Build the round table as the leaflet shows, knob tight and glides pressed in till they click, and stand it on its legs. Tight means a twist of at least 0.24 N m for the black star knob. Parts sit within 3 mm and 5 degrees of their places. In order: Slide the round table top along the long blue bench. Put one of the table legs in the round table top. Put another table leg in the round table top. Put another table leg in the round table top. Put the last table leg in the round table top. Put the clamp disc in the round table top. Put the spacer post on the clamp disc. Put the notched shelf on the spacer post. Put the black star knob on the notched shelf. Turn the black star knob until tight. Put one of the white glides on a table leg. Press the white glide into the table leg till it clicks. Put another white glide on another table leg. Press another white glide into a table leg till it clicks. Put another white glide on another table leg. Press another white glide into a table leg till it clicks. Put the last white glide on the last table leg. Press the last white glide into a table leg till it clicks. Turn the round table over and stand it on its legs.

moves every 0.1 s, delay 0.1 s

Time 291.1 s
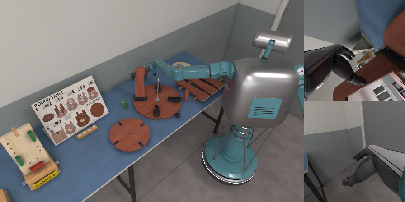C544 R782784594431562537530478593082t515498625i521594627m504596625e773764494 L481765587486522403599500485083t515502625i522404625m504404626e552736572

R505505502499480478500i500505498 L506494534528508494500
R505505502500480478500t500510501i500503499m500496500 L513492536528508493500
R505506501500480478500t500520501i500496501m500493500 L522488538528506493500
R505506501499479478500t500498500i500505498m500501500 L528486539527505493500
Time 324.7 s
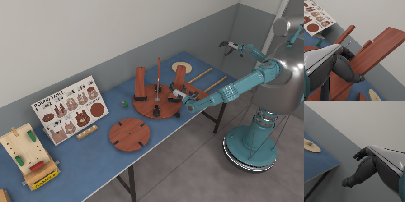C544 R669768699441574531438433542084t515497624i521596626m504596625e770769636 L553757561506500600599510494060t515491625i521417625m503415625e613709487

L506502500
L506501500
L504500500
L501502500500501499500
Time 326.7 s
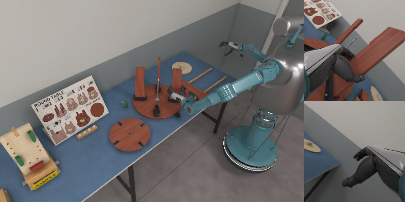C544 R669768699441574531438433542084t515497624i521596626m504596625e770769636 L550764561506500600600499494060t515491625i521417626m504415625e612712491

L500500500500500500500
hold
hold
hold
L500500500
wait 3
Lt501473496i500518497m500510498
Lt500490500i500507500m500504500
Lt500501500i500499500m500499500
Lt500501500i500499500m500499500
Lt500501500i500498500m500498500
Lt500502500i500498500m500498500
Lt500505500i500495500m500495500
Lt500509500i500490500m500490500
Li500492500m500492500
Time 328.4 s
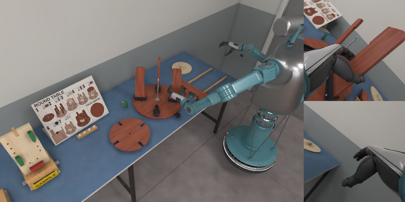C544 R669768699441574531438433542084t515497624i521596626m504596625e770769636 L550764561506500600600498494072t515497625i521411626m504410626e612712491

Lt500504500m500496500
L500500499
L500501495
L500502489
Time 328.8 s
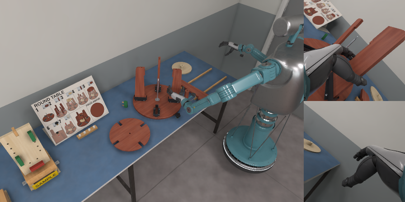C544 R669768699441574531438433542084t515497624i521596626m504596625e770769636 L550764561506500600600498494084t515503625i521404626m504404626e612712491

L501501478499500500500
L504500468498501499500
L520498470496503497500
L539496479493505495500
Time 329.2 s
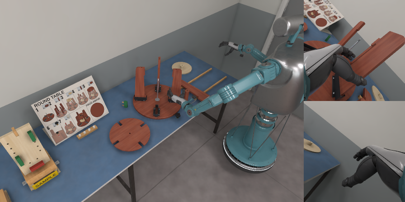C544 R669768699441574531438433542084t515497624i521596626m504596625e770769636 L552764551507502600600497493084t515503625i521404626m504404626e615709484

L551494491490506493500
L553493500489507493500
L549494514488508493500
L542494528488509493500
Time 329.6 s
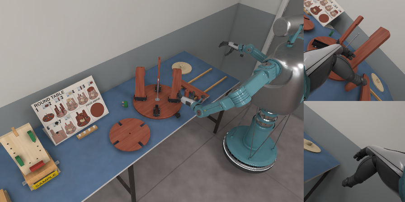C544 R669768699441574531438433542084t515497624i521596626m504596625e770769636 L572762548516515598598486486084t515503625i521404626m504404626e627700469

L532495541488509493500
L522496550488508493500
L513497554488506494500
L508498555488505495500
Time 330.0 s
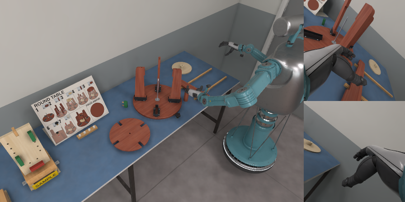C544 R669768699441574531438433542084t515497624i521596626m504596625e770769636 L585761565529529591594473479084t515503625i521404626m504404626e626700470

L505500546489503495500
L502501535490501497500
L500501528491500498500
L499502527490499498500
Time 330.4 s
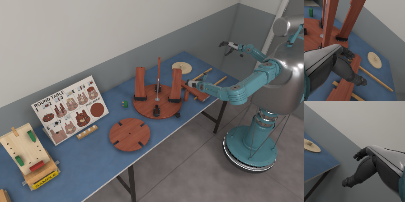C544 R669768699441574531438433542084t515497624i521596626m504596625e770769636 L587761581534539585591465479084t515503625i521404626m504404626e620702477

L499505530485497497500e479499529
L498507533478493497500e474491542
L498507529474490498500e475489547
L500509520473488499500e479490549
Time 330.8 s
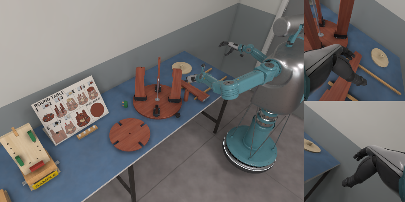C544 R669768699441574531438433542084t515497624i521596626m504596625e770769636 L586764595531559574590458496084t515503625i521404626m504404626e609701494

L501510511473487500500
L502509507473487502500
L504509504474486502500
L505509500474485503500
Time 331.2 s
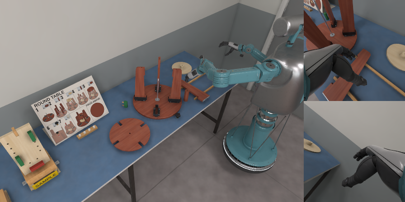C544 R669768699441574531438433542084t515497624i521596626m504596625e770769636 L586769599519584552588463528084t515503625i521404626m504404626e603697515

L506509497474485504500
L507509495474486504500
L508511492475486504500
L508514490476486505500e508503550
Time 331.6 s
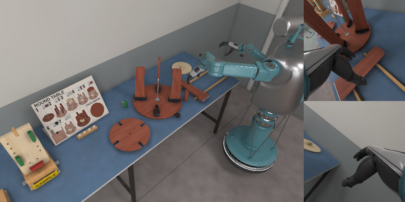C544 R669768699441574531438433542084t515497624i521596626m504596625e770769636 L588772597507597525582480554084t515503625i521404626m504404626e603696531

L506524491482489504500
L503533496491494502500
L501528498
L500512499499500500500
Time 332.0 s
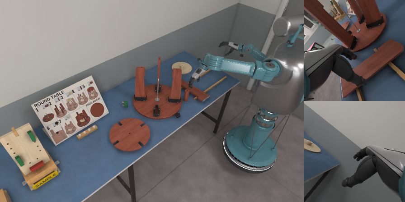C544 R669768699441574531438433542084t515497624i521596626m504596625e770769636 L590782593500600501573499569084t515503625i521404626m504404626e605700546

hold
hold
hold
L500510500
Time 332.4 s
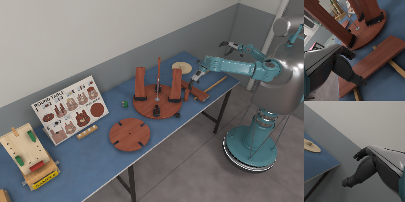C544 R669768699441574531438433542084t515497624i521596626m504596625e770769636 L590785593500600500573500569084t515503625i521404626m504404626e606702547

L500518500
L500519499
L500515500t500498500i500502500m501502500
L500513500t500493500i500508500m501508500
